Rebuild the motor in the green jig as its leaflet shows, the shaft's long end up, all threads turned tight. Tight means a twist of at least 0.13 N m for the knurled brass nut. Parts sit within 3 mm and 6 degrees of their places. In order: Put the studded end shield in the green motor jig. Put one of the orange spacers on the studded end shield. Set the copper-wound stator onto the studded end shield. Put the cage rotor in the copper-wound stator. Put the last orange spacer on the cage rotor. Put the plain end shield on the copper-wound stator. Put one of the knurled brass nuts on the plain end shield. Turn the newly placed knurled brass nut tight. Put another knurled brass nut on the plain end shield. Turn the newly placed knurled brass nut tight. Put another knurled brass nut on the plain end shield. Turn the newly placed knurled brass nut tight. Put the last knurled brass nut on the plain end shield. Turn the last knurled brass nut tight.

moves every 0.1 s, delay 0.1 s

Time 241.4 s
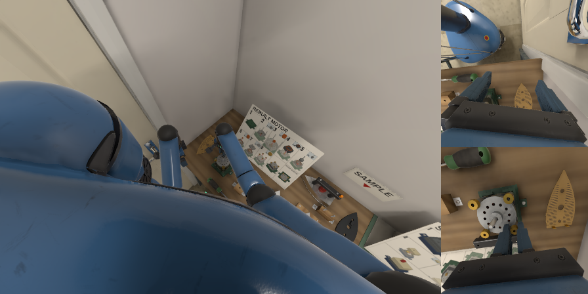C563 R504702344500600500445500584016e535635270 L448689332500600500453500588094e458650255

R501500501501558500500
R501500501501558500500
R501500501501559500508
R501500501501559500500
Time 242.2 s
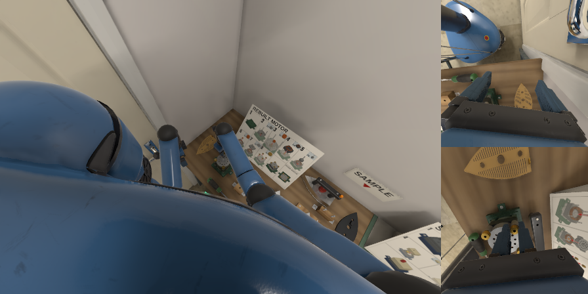C563 R504702344500600500564500577027e535635271 L448689332500600500453500588094e458650255

R500500500501441500500
R500500500500441499500
R500499500500441499500
R500499500500441500500
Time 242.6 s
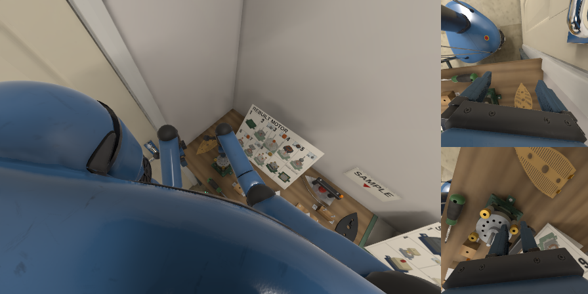C563 R504702344501600501480499598027e535635270 L448689332500600500453500588094e458650255

R500500500500441500500
R500500500500442500500
R500500500500442500500
R500499500500441500500
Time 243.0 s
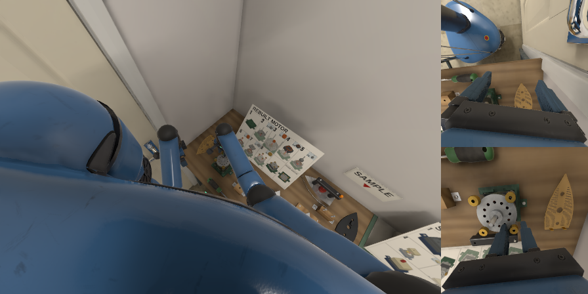C563 R504702344500600501411499545027e535636270 L448689332500600500453500588094e458650255

R500499499500441500500
R500500500500442499500
R500500500500442499500
R499499500500441500500
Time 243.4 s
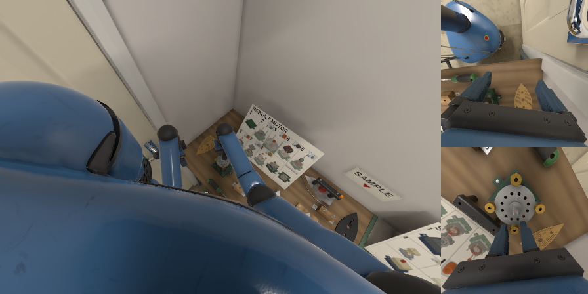C563 R504702344500600501409500458027e535635270 L448689332500600500453500588094e458650255

R500500499500441500500
R500500500500441499500
R500500500500441499500
R500499500500441500500
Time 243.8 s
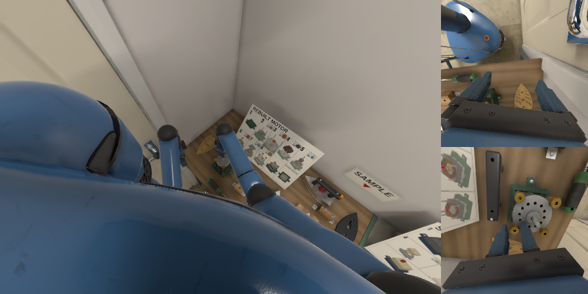C563 R504702344500600500477500403027e535635271 L448689332500600500453500588094e458650255

R500500499499442500500
R500500499500442500500
R500500500500442500500
R501500500500441500500
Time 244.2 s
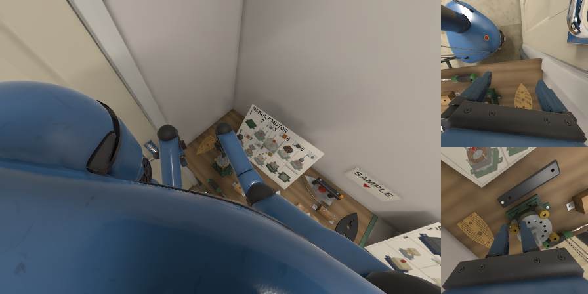C563 R504702344500600500561500421027e535635271 L448689332500600500453500588094e458650255

R500499500500441500492
R500500500500441500500
R500500500500449500482
R500500500501491500500
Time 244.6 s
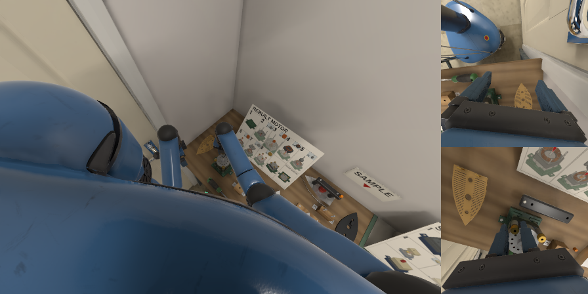C563 R504702344501600499600499498023e535635271 L448689332500600500453500588094e458650255

R500499499501536500500
R500499499500555500500
R500499499500559500500
R499499499500559500504
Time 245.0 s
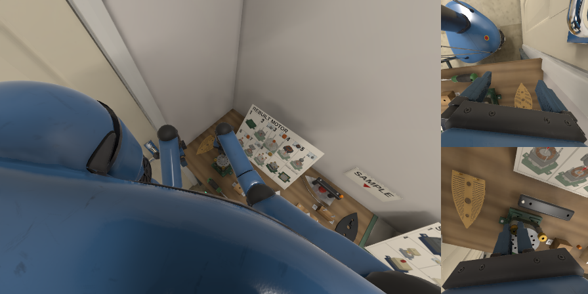C563 R504702344500600500586499450016e535635270 L448689332500600500453500588094e458650254

R499499500500559500500
R499499500500559501500
R499499500500558501500
R499499500500559500500
